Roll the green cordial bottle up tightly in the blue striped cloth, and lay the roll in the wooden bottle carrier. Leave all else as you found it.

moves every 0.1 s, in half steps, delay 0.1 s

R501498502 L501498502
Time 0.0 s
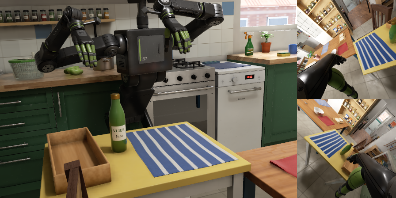C513 R438526538500600500550500414096t515488623i521606624m504606625r487607622l472604602e376526589 L527519553500600501450499587096t515512623i521394624m504394625r487393622l472396602e582482610

hold
R503498501
R504500500
R506500499501500497500
R507500497e502512495
R509502496500500496500e508512490
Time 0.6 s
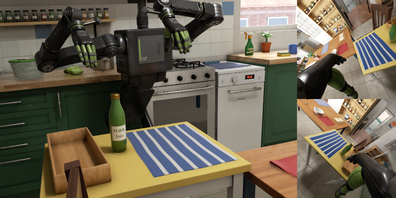C513 R439526538502600500550500414096t515488623i521606624m504606625r487607622l472604602e376527588 L527519553500600501450499587096t515512623i521394624m504394625r487393622l472396602e582482610

R513504494502500495500e507512490
R514504492502500495500e505512491
R516504491502498495500e508510488
R517506490502498495500e508512488 L502498504
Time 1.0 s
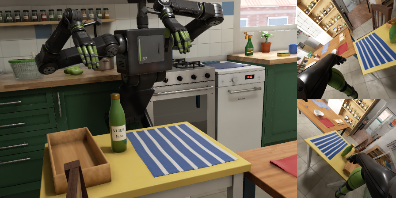C513 R441527536505600502550499414096t515488623i521606624m504606625r487607622l472604602e377528586 L527519553500600501450499587096t515512623i521394624m504394625r487393622l472396602e582482610

R521506488502498495500e509512485
R523504488502498495500e514510478
R525504487502498495500e514512478
R527506488502498495500e514512478
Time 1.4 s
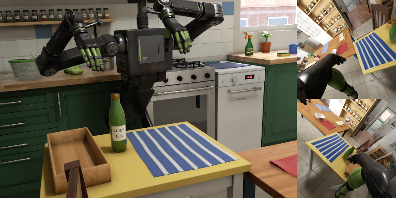C513 R446529533509600504552499414096t515488623i521606624m504606625r487607622l472604602e380531581 L527519553500600501450499587096t515512623i521394624m504394625r487393622l472396602e582482610

R529506487504498494500e514510478
R531504486502498495500e514508478
R531502486500498496500e519506474
R533502485501496497500e518504472
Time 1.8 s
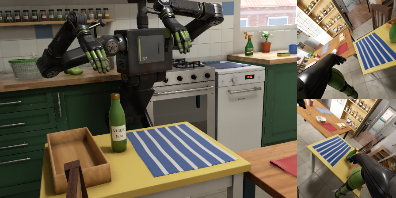C513 R452531529513599506553499415096t515488623i521606624m504606625r487607622l472604602e384532576 L527519553500600501450499587096t515512623i521394624m504394625r487393622l472396602e582482610

R533502485e520500471
R533500485502498499500e520498471
R534500487e517498475
R531500486500498500500e516496477
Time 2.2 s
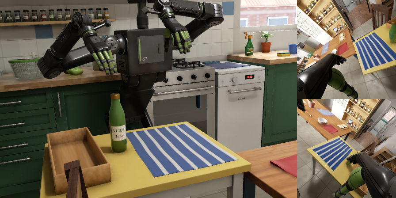C513 R459532525513599508555500416096t515488623i521606624m504606625r487607622l472604602e388531570 L527519553500600501450499587096t515512623i521394624m504394625r487393622l472396602e582482610

R531498486498498501500e516494477
R531498486496498502500e516492477
R527498488497498503500e518488477
R525496487497500503500e513484481
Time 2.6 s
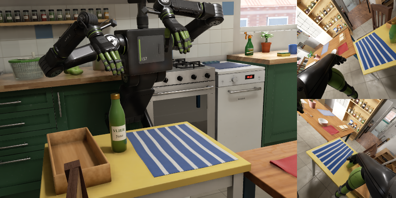C513 R466532522512599507556499417096t515488623i521606624m504606625r487607622l472604602e391528564 L527519553500600501450499587096t515512623i521394624m504394625r487393622l472396602e582482610

R523496488497502503500e511482484
R518496487497502503500e508480488
R516496486498502505500e506478489
R514496487496502506500e508478488
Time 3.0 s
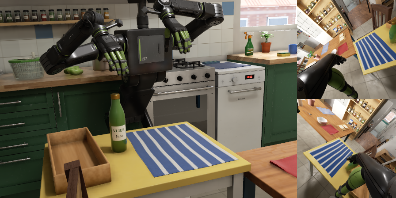C513 R470532518509599506555500417096t515488623i521606624m504606625r487607622l472604602e394524561 L527519553500600501450499587096t515512623i521394624m504394625r487393622l472396602e582482610

R510494489495502504500e507482490
R508494490497502503500e502480495
R506494489497504503500e504482494
R504496489495504504500e501480497
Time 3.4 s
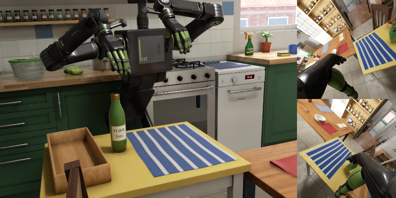C513 R472531515505600504554501416096t515488623i521606624m504606625r487607622l472604602e395520559 L527519553500600501450499587096t515512623i521394624m504394625r487393622l472396602e582482610

R503496492496502506500e499482498
R501494493497502503500
R502496495497504503500e499490498
R500496496e501490497
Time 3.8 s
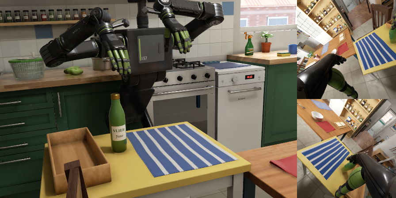C513 R472531512502600502552500414096t515488623i521606624m504606625r487607622l472604602e396517558 L527519553500600501450499587096t515512623i521394624m504394625r487393622l472396602e582482610

R498496496499502503500e498492501
R499496498499502503500e499492498
hold
R501498502
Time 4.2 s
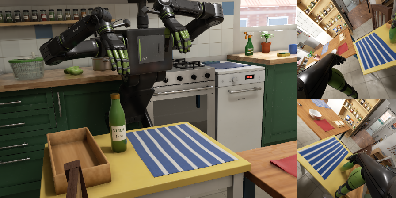C513 R472531511500600501550501414096t515488623i521606624m504606625r487607622l472604602e396515558 L527519553500600501450499587096t515512623i521394624m504394625r487393622l472396602e582482610

hold
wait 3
R502496504
R502494505
hold
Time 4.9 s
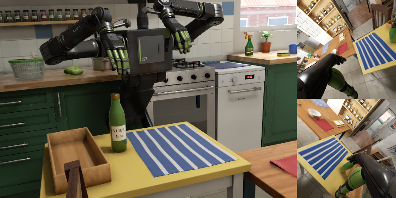C513 R472531511500600501550501414096t515488623i521606624m504606625r487607622l472604602e396515558 L527519553500600501450499587096t515512623i521394624m504394625r487393622l472396602e582482610

hold
hold
B502499499
B509495493
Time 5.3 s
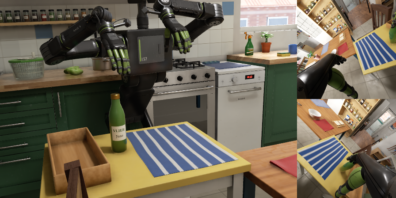C513 R472530511500600500550500413096t515488623i521606624m504606625r487607622l472604602e396515557 L527519553500600501450499587096t515512623i521394624m504394625r487393622l472396602e582482610

B521488485
R500502496500500500500 B533481476
B542475470
B548471465
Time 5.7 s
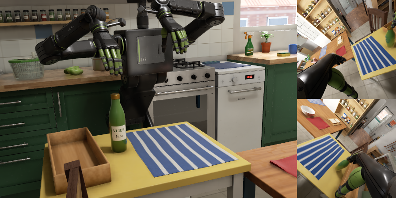C513 R462530498500600500544500410096t515488623i521606624m504606625r487607622l472604602e390515549 L520519536500600500456500590096t515512623i521394624m504394625r487393622l472396602e579482589

B550469463
B548470464
B545473467
B538478472
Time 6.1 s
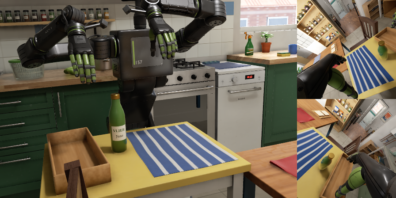C513 R444531476500600501534501406096t515488623i521606624m504606625r487607622l472604602e378515536 L505520507500600501466499594096t515512623i521394624m504394625r487393622l472396602e570482555

B529483479
B517490487
hold
hold
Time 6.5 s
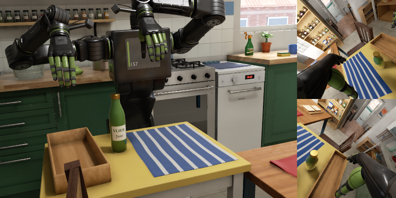C513 R436531468500600501530501405096t515488623i521606624m504606625r487607622l472604602e373515531 L499520497500600501470499595096t515512623i521394624m504394625r487393622l472396602e566482541

hold
hold
hold
hold
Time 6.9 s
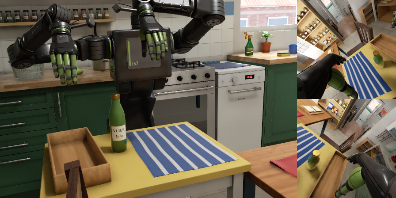C513 R437530469500600500530500405096t515488623i521606624m504606625r487607622l472604602e373515531 L500519498500600501470499595096t515512623i521394624m504394625r487393622l472396602e566482542

hold
hold
hold
hold
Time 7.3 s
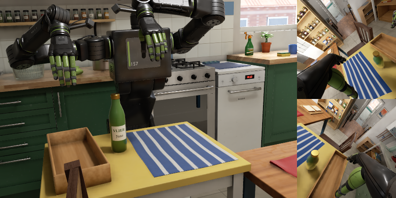C513 R437530469500600500530500405096t515488623i521606624m504606625r487607622l472604602e373515531 L499519498500600501470499595096t515512623i521394624m504394625r487393622l472396602e566482542

Rt500501500i500499500r500497500l500498501 L499506498498500505500t500499500i500501500m500501500r500501500l500501500
Rt500509502i500495501m500497500r500494500l500496502 L498516495497502512500m500501500r500502500l500501501e514506502
R501498502t500504501i500497501m500495500r500496500l500498501 L498528490496502520500t500492502i500505501m500504500
Rt500506501i500494501m500495500r500495500l500499501 L496536486493502527500t500498501i500501501m500502500r500502500l500502501
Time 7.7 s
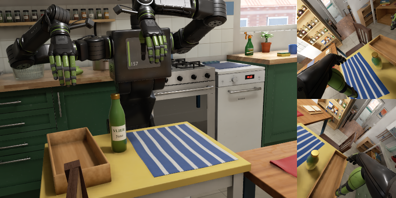C513 R437530469500600500530500405094t515494624i521602625m504604625r488602622l472601604e373515531 L498523496492600499471499596096t515510624i521397625m504395625r487395622l472396603e569485542

R500496504t500503500m500495500r500496500 L494544483491504535500l500501501
Rt500505500i500495500m500495500r500495500l500495503 L494548483492504536500t500501500i500500501m500501500r500502500l500501501
R500498504i500497500m500495500r500496500l500498501 L493550484491502535500
R498498505t500504500i500497500m500495500r500495500l501493503 L492548482491502535500t500499500m500501500r500502500l500502501
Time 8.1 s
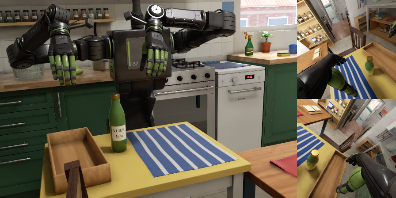C513 R437530469500600500530500405083t515498625i521596626m504597625r488596622l472598606e373515532 L496534492466594493474497596095t515508624i521398626m504397625r488397622l472398604e579498542

Rt500504500i500496500m500495500r500495500l500498501 L492548482491504535500t500494502i500503501
R499496503t500504500m500495500r500495500l500494503 L492550482490504537500t500498500i500500499m500503500r500502500
Rt500504500i500497500m500495500r500496500l500498501 L492550482490504537500t500495501m500502500
R500496504t500504500i500496500m500495500r500495500l500497501 L494550483491502535500t500488502i500503501m500504501r500502500l500499500
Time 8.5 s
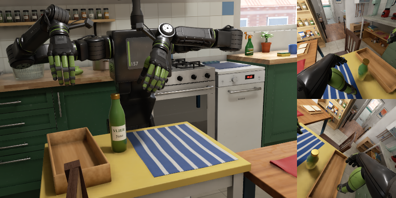C513 R436530469500600500530500405074t515502625i521592626m504592625r488591622l472593608e372515532 L493543488445583490477497597089t515505625i521402627m504399625r488399622l472401605e585511544

Rt500504500m500495500r500495500l500495501 L494550481491502535500t500501500i500498499m500502500
Rt500504500i500491500m500495500r500495500l500492501 L492552482490504535500t500503499m500502500r500502500l500501500
R499498503t500504500i500497500m500495500r500496500 L490552483490504535500i500499498l500501500
R497498503t500504500i500497500m500495500r500495500l500494500 L492550482491502535500t500497500i500500501m500501500r500502500l500501501
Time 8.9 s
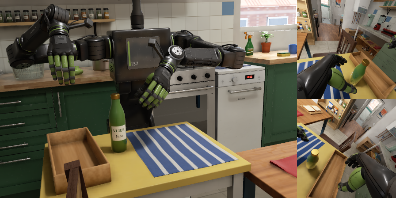C513 R436530470500600500530500405062t515508625i521584626m504585625r488584622l472585609e372515533 L489555482423562486481498598086t515503625i521402626m504402625r488401621l472402605e589534550

R497496503500502500500t500504500i500496500m500495500r500495500 L491550480492502536500t500500499i500502500m500502500
Rt500504500m500495500r500495500l500495500 L489554481492502536500t500494501i500503501m500502500r500502500l500501501
Rt500504500i500496500m500495500r500495500 L488550483491504535500t500501499i500502499
R500498504t500504500i500495500m500495500r500495500l500496500 L491546484492504530500t500493501i500501500m500502500e468580532
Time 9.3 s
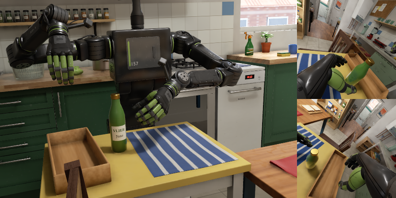C513 R435530470500600500529500404052t515513625i521580626m504578625r488578622l472579609e372515533 L486566478409538485484499599080t515499625i521405626m504404625r488403621l472403606e586551556

Rt500504500i500495500m500496500r500497500 L495534489493502523500t500503499i500499499m500501500
Rt500504500i500495500 L498522495496500515500
R500496504t500502500i500498500 L499508498499498507500m500499500
Rt500509499i500494499m500497500
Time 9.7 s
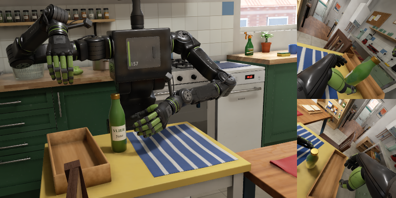C513 R435530470500600500529500404043t515517625i521575626m504574625r488575622l472577609e372515533 L485571476405526485484500599082t515502624i521404625m504405625r488403621l472403606e582560560

Rt500502500i500499500m499500500
Rm500501500
hold
Rt500499500i500501500
hold
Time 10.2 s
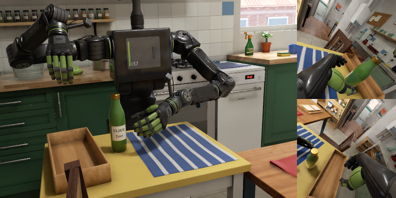C513 R435530470500600500529500404040t515519624i521574626m504575625r488575622l472577609e371515533 L485571476405526485484500599083t515502624i521404625m504404625r488403621l472403606e582561560

hold
L502496504
hold
L502496504
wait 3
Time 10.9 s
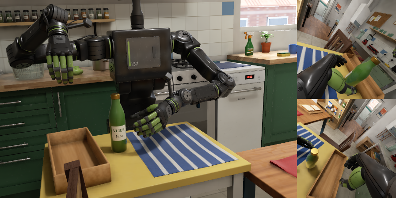C513 R435530470500600500529500404040t515519624i521574626m504575625r488575622l472577609e371515533 L485571476405526485484500599083t515502624i521404625m504404625r488403621l472403606e582561560

L494500501t500496501i500502501m500501500r500503500l500502501
L487500499t500487501i500507501m500503500r500506500l500505502e481512497
L473502499498502501500t500495500i500505500m500505500e468520497
L465502496i500507499m500505500r500505500l500504501e459524496
L461504496t500499499i500502499m500505500r500505500l500504501e454528496
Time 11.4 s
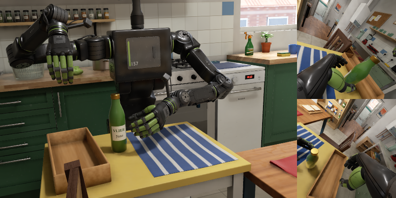C513 R435530470500600500529500404040t515519624i521574626m504575625r488575622l472577609e371514533 L482571475405526485485500599070t515494625i521409626m504407625r488409621l472407608e578563560

L463506497i500504500m500505500r500505500l500505501e455526498
L468506497t500496500i500503500m500505500
L472504497t500494500i500505500m500502500
L479504498t500485500i500509500m500503500
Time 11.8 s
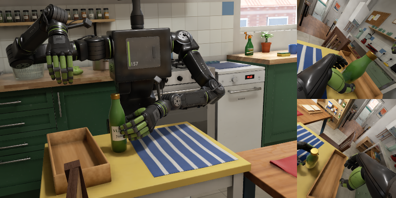C513 R434530470500600500529500404040t515519624i521574626m504575625r488575622l472577609e372514533 L473573474405526485485501599062t515492624i521415625m504414625r488414621l472413609e568568559

L487500501t500496500i500503500
Lt500503500i500497500m500501500
Lt500506500
L501498502t500502500i500506500m500506500r500506500l500506500
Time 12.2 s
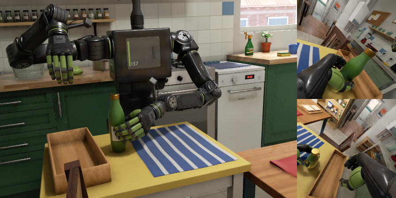C513 R435530470500600500529500404040t515519624i521574626m504575625r488575622l472577609e372515533 L470574474405526485485501599057t515489624i521417625m504416625r488414621l472413609e566569559

L501498502i500512500m500512500r500512500l500512500
Lt500499500i500508500m500508500r500508500l500506500
Lt501482498i500505499m500501499r500503500
Lt502463492i500512497m500503498r500504499
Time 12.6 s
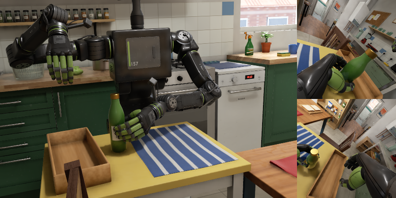C513 R435530470500600500529500404040t515519624i521574626m504575625r488575622l472577609e372515533 L470574473405526485485501599051t515490625i521424626m504424626r488423622l472422609e566569559

Lt504453485i499520495m500509497r500506499
Lt503457486i499522495m500511497
Lt503455484i499527493m500516496l500505500
Lr501508499
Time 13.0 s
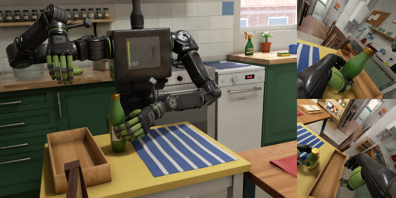C513 R434530470500600500529500404040t515519624i521574626m504575625r488575622l472577609e372515533 L470574474405526485485501599047t516484624i520422625m504421625r487422622l472421609e566569559

hold
Lt503456484
Lt502457486i500525494m501514497
Lt501459487i500523495m501513497
